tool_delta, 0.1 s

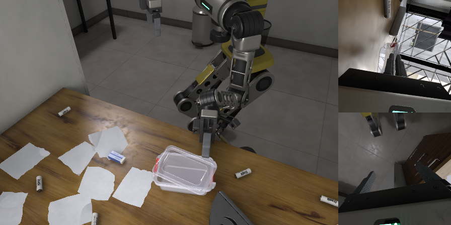R -74 453 1014, 0 100 0, 30 0 -95, 110. L 85 592 479, -16 17 -97, -3 -99 -17, 7. Camera 1007, -2 67 74, 100 3 0

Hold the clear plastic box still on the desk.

R500500500 L500499500501500500493
